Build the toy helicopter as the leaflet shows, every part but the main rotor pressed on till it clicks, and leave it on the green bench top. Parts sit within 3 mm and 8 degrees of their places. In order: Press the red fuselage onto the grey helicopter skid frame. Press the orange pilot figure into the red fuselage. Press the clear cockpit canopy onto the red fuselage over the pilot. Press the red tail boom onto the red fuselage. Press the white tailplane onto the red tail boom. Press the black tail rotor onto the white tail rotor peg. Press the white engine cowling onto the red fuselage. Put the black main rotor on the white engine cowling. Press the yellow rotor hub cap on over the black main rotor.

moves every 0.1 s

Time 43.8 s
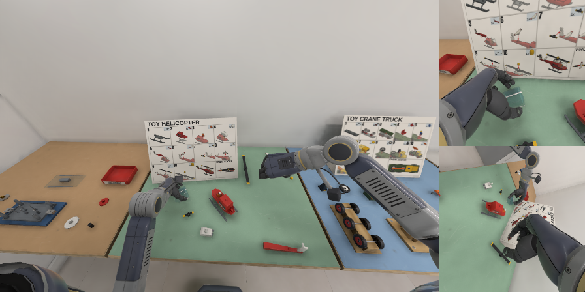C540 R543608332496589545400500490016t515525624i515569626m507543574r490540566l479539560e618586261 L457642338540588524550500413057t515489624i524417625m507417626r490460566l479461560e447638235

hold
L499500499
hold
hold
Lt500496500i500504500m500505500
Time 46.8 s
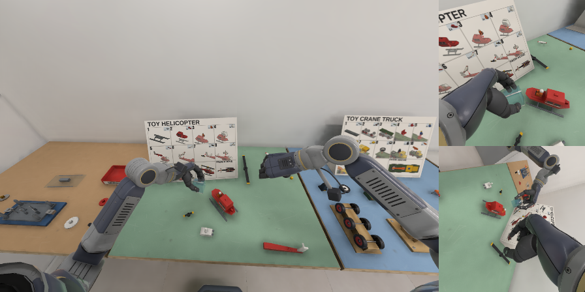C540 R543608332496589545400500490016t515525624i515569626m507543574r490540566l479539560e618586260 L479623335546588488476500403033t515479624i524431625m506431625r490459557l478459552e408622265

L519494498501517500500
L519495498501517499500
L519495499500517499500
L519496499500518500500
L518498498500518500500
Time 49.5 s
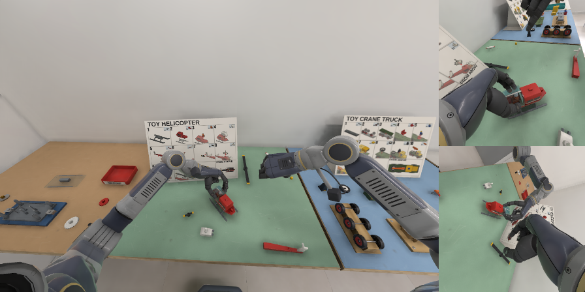C540 R543608332496589545400500490016t515525624i515569626m507543574r490540566l479539560e618587260 L499634333530588464421502439033t515479625i524431625m506431625r490458556l478459551e414617282

hold
hold
L500501498
L500498498
L500496499
L499495499
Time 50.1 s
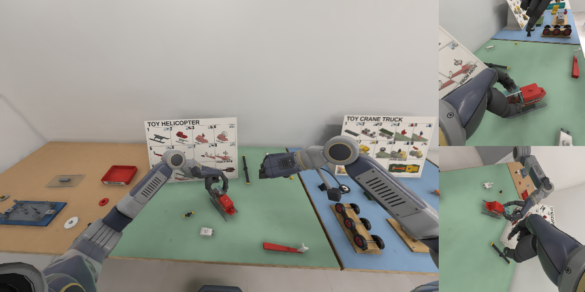C540 R543608332496589545400500490016t515525624i515569626m507543574r490540566l479539560e618586260 L499634332529588464421501439033t514479624i524431625m507431626r490457556l478459551e414616282

L499495498
hold
hold
hold
L500502500
L500504499
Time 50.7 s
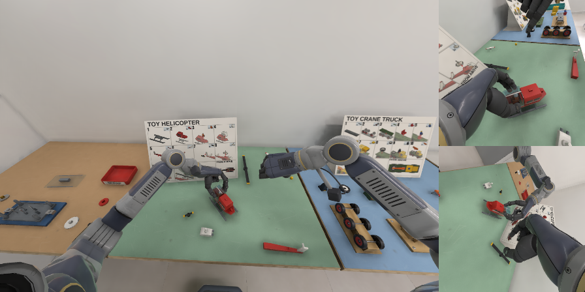C540 R543608332496589545400500490016t515525624i515569626m507543574r490540566l479539560e618586260 L499633332530588464421502439033t514479624i524431625m507431626r490457556l478459551e414616282

L500503499
L499501499
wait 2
Lt501483496i499508498m499510497
Lt500494499i500503499m500503499
Lt500501500i500499500m500499500
Lt500502500i500498500m500498500
Lt500503500i500497500m500497500
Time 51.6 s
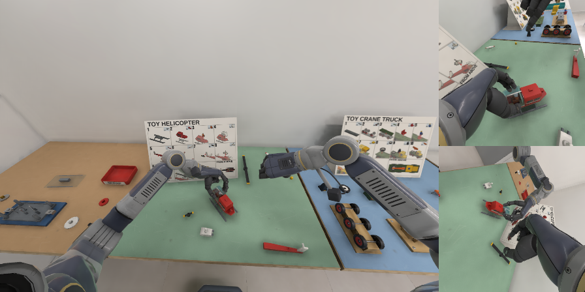C540 R543608332496589545400500490016t515525624i515569626m507543574r490540566l479539560e618586260 L498634332530588464421502439038t514482625i524429625m507429626r490457556l478459551e414617281

Lt500504500i500496500m500496500
Lt500508500i500490500m500490500r500501502l500500503
Lt500505500r500502506l500501503
Lt501502500m499495499r500501504l501502506
Ll501501503
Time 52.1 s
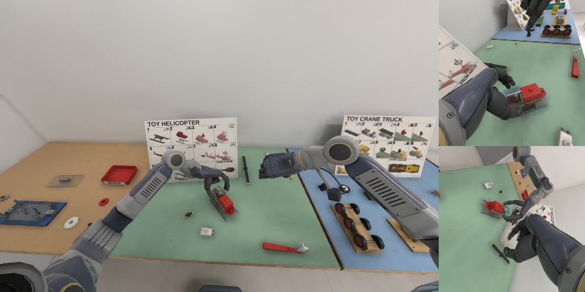C540 R543608332496589545400500490016t515525624i515569626m507543574r490540566l479539560e618586260 L498634332530588464421502439054t515488624i524419625m507419625r490459561l478460556e414617281

L499496500r500500502l500500503
L497483502l500500502e496490510
L497470502r500500502e494484514
L504474495501495503500r500500502
L514485484502489506500r500500502l501500501
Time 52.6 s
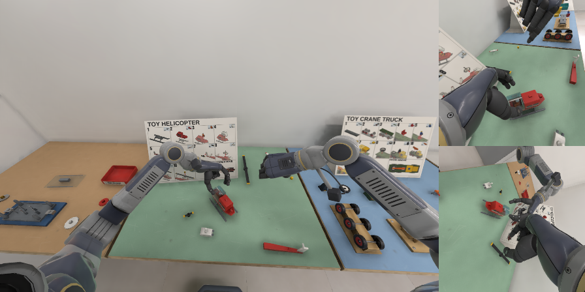C540 R543608332496589545400500490016t515525624i515569626m507543574r490540566l479539560e618586260 L500624331529590466424500435053t515488625i524419625m506419625r490459564l478460558e412612285

L522494476503485507500r500500502
L526500471504484507500
L529505468504484507500r500501501l500501501
L530508466503484507500r500501501
L531509465503483506500
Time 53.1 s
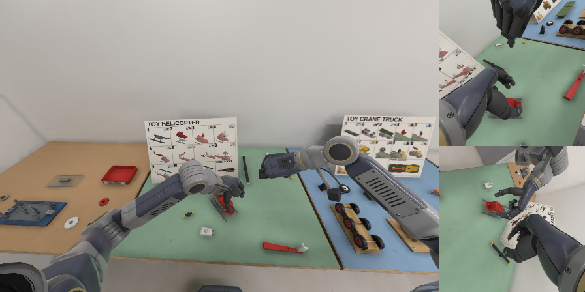C540 R543608332496589545400500490016t515525624i515569626m507543574r490540566l479539560e618586260 L515626316524595480448496415053t515488625i524419625m506419625r490460566l478461560e419614288

L532510465504483505500
L534511464504483505500e546501516
L535512462503483505500e555499515
L534512462503483504500e561499508
L533511463503485504500
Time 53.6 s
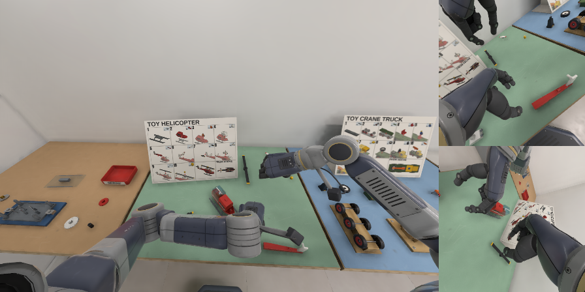C540 R543608332496589545400500490016t515525624i515569626m507543574r490540566l479539560e618586260 L533633296519598494477498403053t515488625i524419625m506419625r490460566l478461560e446615294

L527508469503488503500
L519505478502492501500
L509502488
L502500496500499500500
hold
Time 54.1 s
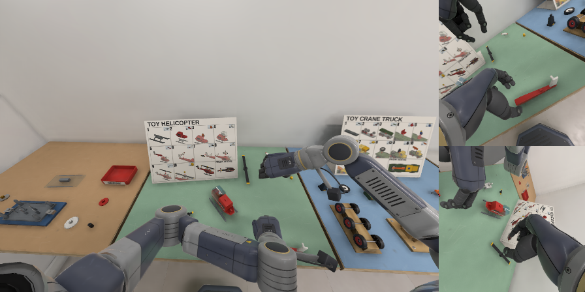C540 R543608332496589545400500490016t515525624i515569626m507543574r490540566l479539560e618586261 L540635289518598498488500401053t515488625i524419625m506419625r490460566l478461560e462615293

hold
L500509499t500496500i499504500m500504500
L501519499500501500500t500495500i499505500m500505500
L500522499t500495500i500505500e492505496
L500519499t500496500i500505500m500504500
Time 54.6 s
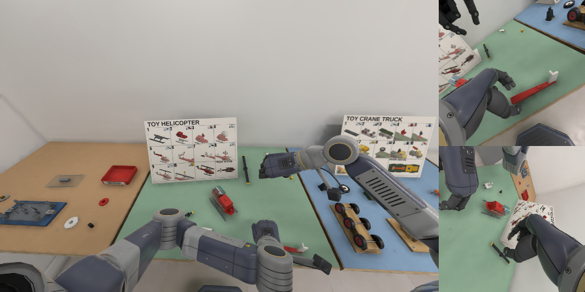C540 R543608332496589545400500490016t515525624i515569626m507543574r490540566l479539560e618587261 L541643289517598498487500401044t515483625i524424625m506424625r490460566l478461560e460617291

L500515499t500496500i500505500m500504500
L500511499t500499500i500501500m500501500
L500505499500500500500t500490498i500504499m500504499r500500499l501500499
L499501499t500498500i500501500m500501500r501500500l501500500
Lt500491498i500505499m500504499r500500499l500499499
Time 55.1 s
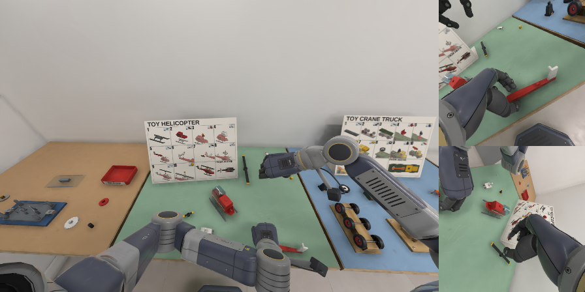C540 R543608332496589545400500490016t515525624i515569626m507543574r490540566l479539560e618587260 L541647289517598498487500401032t515476624i524429625m506428625r490460565l479461559e458618290

Lt500503501i500499501m500500501r500500501l500499500
Lt500499501i500502501m500503501
Lt500499501i500503501m500503501l500500501
L499499499t500496500i500506500m500505500
Lt500495500i500507500m500505500
L499499500t500495500i500506500m500505500
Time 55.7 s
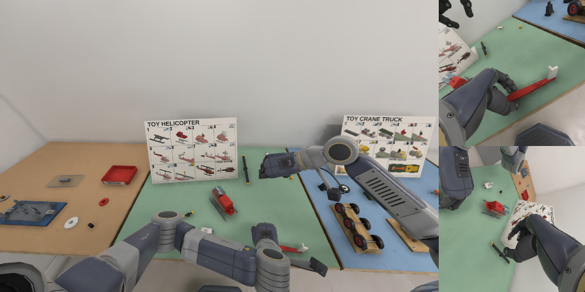C540 R543608332496589545400500490016t515525624i515569626m507543574r490540566l479539560e618586260 L541647289517598498487500401022t515472624i524435626m506434625r490460566l478461560e458618290

Lt500496500i500506500m500505500
Lt499496500i500507500m500505500
L499499499t499500500i500502500m500505500
Lt500498500i500503499m500501500
Lt501490497i499506498m500503498r500500499l501500499
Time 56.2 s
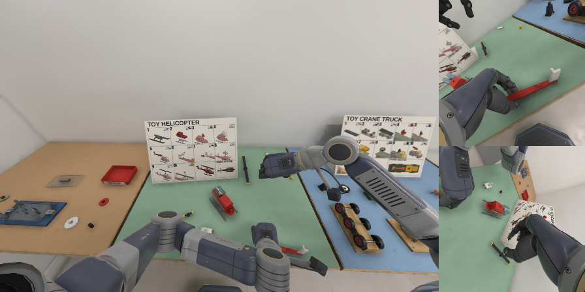C540 R543608332496589545400500490016t515525624i515569626m507543574r490540566l479539560e618586260 L541646289517598498487500401016t515471625i524441626m506440626r490460566l478461560e458618290

Lt502481494i498509497m500506497r500500497l501500497
L499498499t503476491i498512496m500510495
L499489499r500500497l501500497
L498479500500501500500i498513495r500500497l500500498
L493475505500507500500i497513495m499511495r500500497l500500498
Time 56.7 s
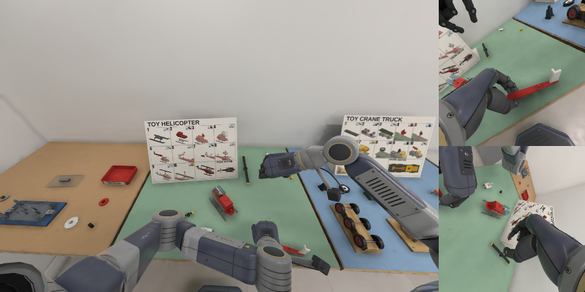C540 R543608332496589545400500490016t515525624i515569626m507543574r490540566l479539560e618586261 L541642289517598497486500401012t515468624i525441626m507439625r490460562l479460556e459617291

L486475511500513500500r500500497l500500498e480490514
L480476516500516500500
L477479518500518500500r500499497l500499498
L475482520500519500500
L475485520500519500500r500499498l500499498
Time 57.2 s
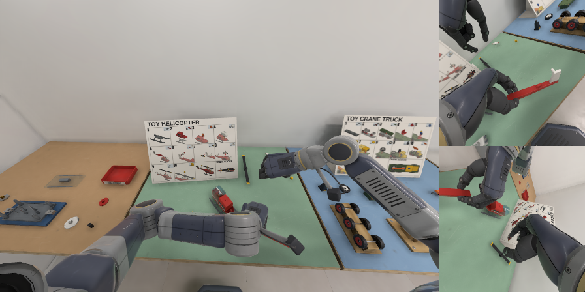C540 R543608332496589545400500490016t515525624i515569626m507543574r490540566l479539560e618586260 L531630298515599492457500410012t515468624i524441626m507440625r490460558l479460553e442613296

L475488521500519499500e456492499
L474491521500519500500r500499499l500499498
L474494521500519500500
L476498520500518500500
L479504518500517500500t504478492r499499499
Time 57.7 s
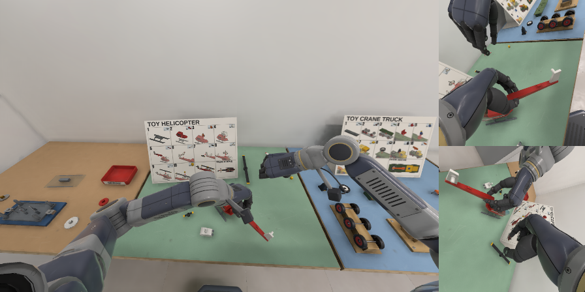C540 R543608332496589545400500490016t515525624i515569626m507543574r490540566l479539560e618586260 L517626309512598487428500431012t515468624i524441626m507440625r490459557l478458551e421609294

L482509515500515500500
L489515509500509500500
L495518504e493506490
L498512501e496504494
L499504500e498502498
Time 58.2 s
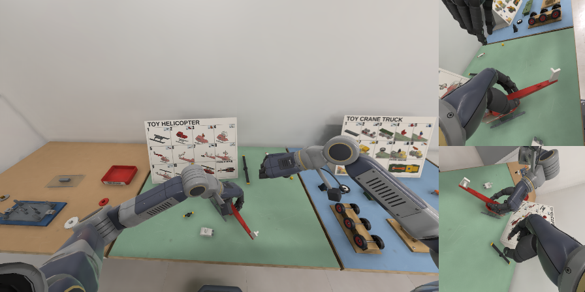C540 R543608332496589545400500490016t515525624i515569626m507543574r490540566l479539560e618586260 L512633314510598485419499442012t516468624i524441626m507440625r490458556l478458551e414611288

Le499501500
hold
hold
L498500499500498498500
L497500500500497497500
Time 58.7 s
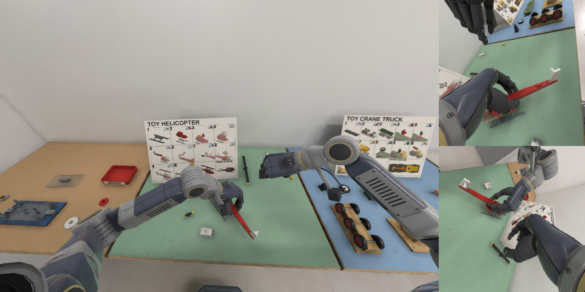C540 R543608332496589545400500490016t515525624i515569626m507543574r490540566l479539560e618586260 L512633314512598485420501440012t516468624i524441626m507440625r490458556l478458551e414611287

L497501500500497497500
L498501499500497498500
L498502499
L499503500500499499500
L499503500
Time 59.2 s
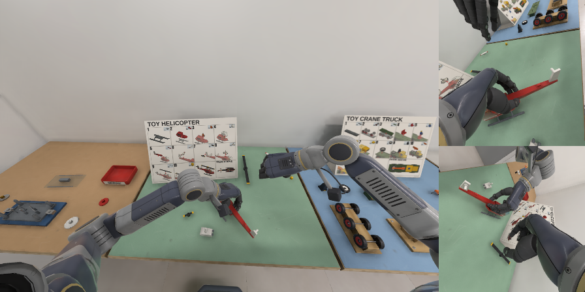C540 R543608332496589545400500490016t515525624i515569626m507543574r490540566l479539560e618586260 L511635315515598486422503437012t516468624i524441626m507440625r490458556l478458551e413614284

L499503499
L499504499
L499505499
hold
L500500499
hold
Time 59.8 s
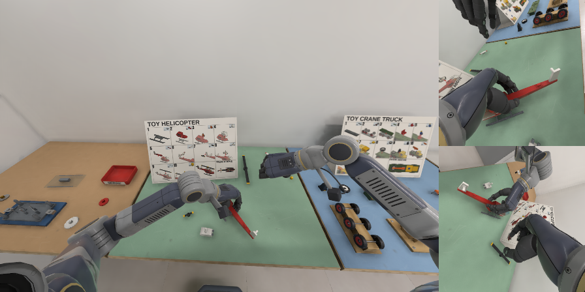C540 R543608332496589545400500490016t515525624i515569626m507543574r490540566l479539560e618586260 L511636314515598486422503437012t516468624i524441626m507440625r490458556l478458551e413615283

hold
L499499499500501500500
hold
L499501499500501500500
L500503499
L500503499
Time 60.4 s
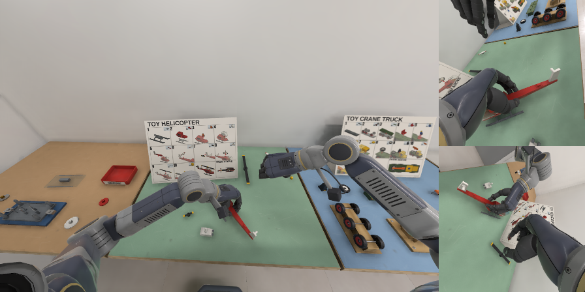C540 R543608332496589545400500490016t515525624i515569626m507543574r490540566l479539560e618586260 L511637314515598485421503438012t516468624i524441626m507440625r490458556l478458551e413615283

L499503499
L499504500
L499505500
L499505499m499509496r500499500
L499504499
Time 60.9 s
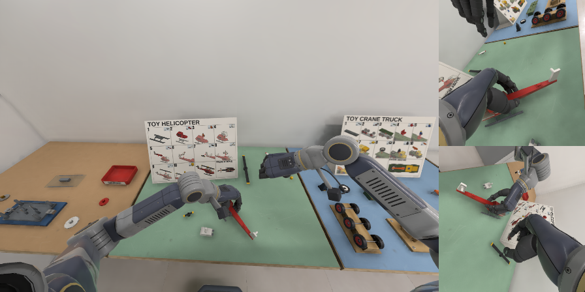C540 R543608332496589545400500490016t515525624i515569626m507543574r490540566l479539560e618587261 L511638315516598486421504438012t516468624i524441626m507440625r490458556l478458551e413616282

L499501500
L499498499
L499496499
L500495499
L500496499
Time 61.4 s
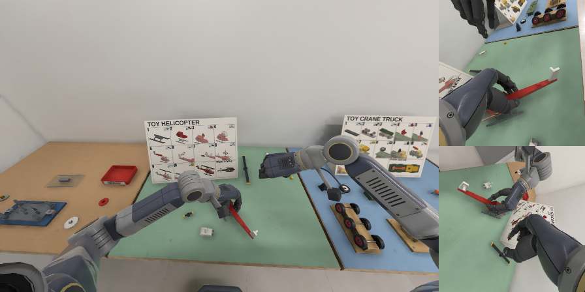C540 R543608332496589545400500490016t515525624i515569626m507543574r490540566l479539560e618586260 L511636314515598485421503438012t516468624i524441626m507440625r490457556l478458551e413615283

hold
hold
hold
L499498499
L499496499
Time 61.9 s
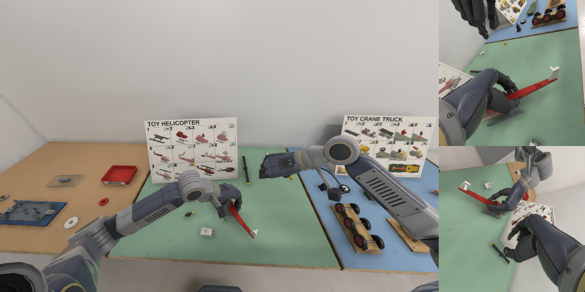C540 R543608332496589545400500490016t515525624i515569626m507543574r490540566l479539560e618586260 L511636314515598485421503438012t516468624i524441626m507440625r490457556l478458551e413615283

hold
hold
hold
hold
L500503499
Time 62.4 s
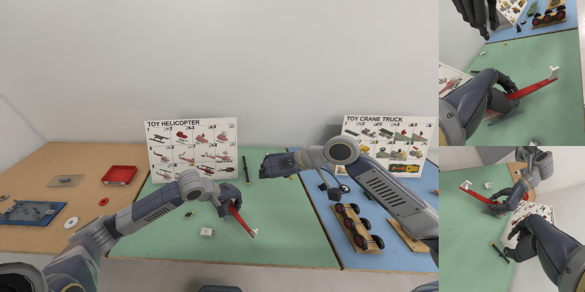C540 R543608332496589545400500490016t515525624i515569626m507543574r490540566l479539560e618586260 L511635314515598485421503438012t516468624i524441626m507440625r490457556l478458551e413614283

L500506499
L499504499
hold
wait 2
Rt500499500i500501500 Lt501489497i499507498m499505498
Lt500499500i500501500m500501500
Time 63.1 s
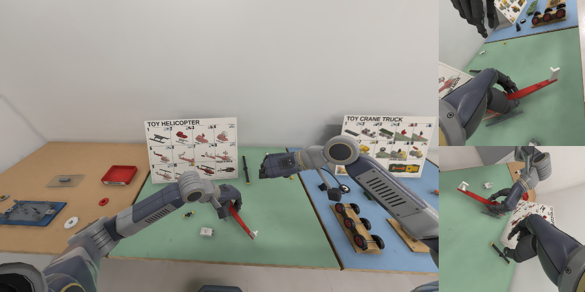C540 R543608332496589545400500490017t515524624i515569626m507543574r490540566l479539560e618586260 L511637314515598485421503438013t516469624i525441626m506440625r490457556l478458551e413615282

Lt500501500i500498500m500498500
Lt500502500i500497500m500497500
Lt500503500i500496500m500496500
Lt500507500i499490500m500493500r500501502l500501501
Li499492499r500502504l501503503
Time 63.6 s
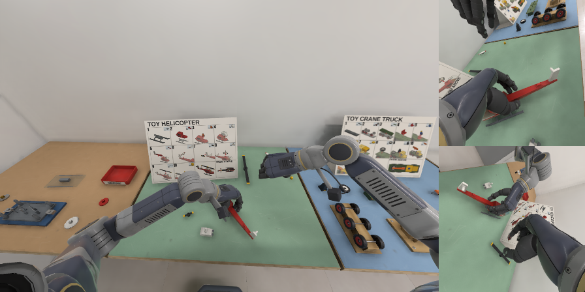C540 R543608332496589545400500490018t515524624i515570626m507544574r490540566l479539560e618586260 L511637314515598486421503438027t516475625i524433626m507433625r490458557l478459551e413615283

Lt499503500m500495500r500501503l501502505
Lm500498500r500501506
Ll500500502
R501501502500503501500 L499490500r500501505l500500502e499493507
R504503507501506503500 L498472501r500500502e499484517
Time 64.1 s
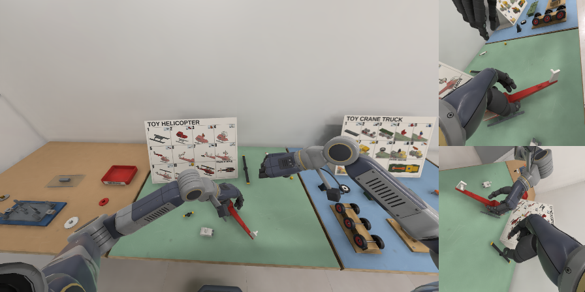C540 R544608333496589545400499493018t515524624i515570626m507544574r490540566l479539560e618587260 L511634315515598486421503438031t515476625i524430625m507430625r490460565l478461557e413614284

R506506513501510505500 L498466501r500500502l500500502
R508508517500514507500 L499472500500500501500
R510508519500516508500 L500478500500500502500l501500502
R509508518500516508500 L502479500501500502500
R508507517500516508500 L502481499501501502500
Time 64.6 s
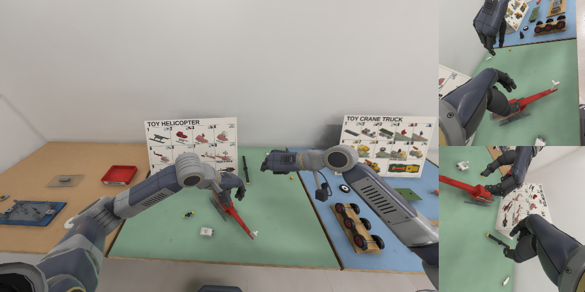C540 R548613343496589546403485521018t515524624i515570626m507544574r490540566l479539560e617594256 L511619315512598486421501438031t515476625i524430625m507430625r490460566l479461559e414606293

R508506516499517508500e497509495 L501485499
R507506515499516509500e497508495 L501490500500500501500
R506506514499516509500 L500495500
R507506514498516509500
R506506513498516509500
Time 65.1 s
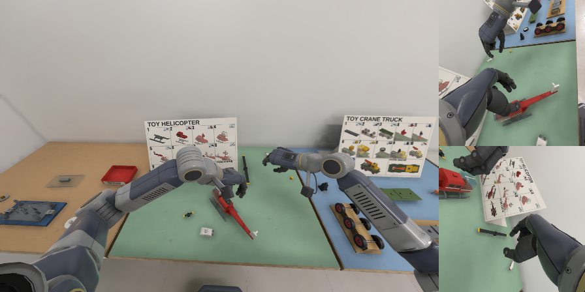C540 R553617352495590544418471550018t515524624i515570626m507544574r490540566l479539560e615600254 L511616316511598487421500439031t515476625i524430625m507430625r490460566l479461559e416602296

R506505512499516509500
R506505512499515509500
R506505512498515509500
R505505511498515509500
R505504511498516510500
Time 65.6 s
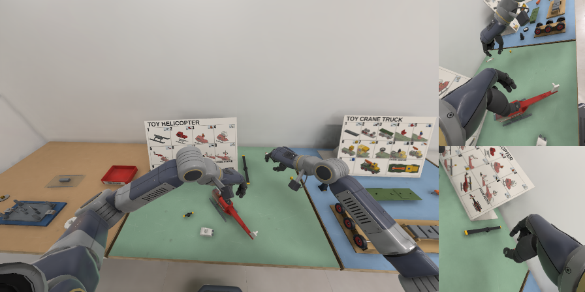C540 R556620358491590543443460572018t515524624i515570626m507544574r490540566l479539560e610606253 L511616316511598487421500439031t515476625i524430625m507430625r490460566l479461559e416602296

R505504511498516510500
R505504510498515510500
R505504510499515510500
R506504510499515509500e487513503
R506505510498515509500e487513504
